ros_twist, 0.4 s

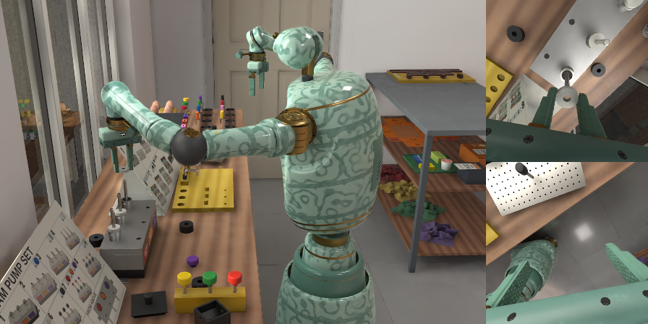R 404 -429 253, 0 0 -100, 0 -100 0, 110. L 553 382 208, 0 0 -100, 69 72 0, 30. Base. Camera -251 1640 807, 30 -88 -37, -95 -33 0

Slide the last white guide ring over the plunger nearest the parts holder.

right_twist: {linear: {x: 0.000, y: 0.000, z: 0.000}, angular: {x: 0.00, y: 0.00, z: 0.00}}
right_gripper: {position: 0.110}
left_twist: {linear: {x: -0.002, y: 0.000, z: -0.093}, angular: {x: 0.00, y: 0.00, z: 0.00}}
left_gripper: {position: 0.000}
cmd_vel: {linear: {x: 0.000, y: 0.000}, angular: {z: 0.000}}
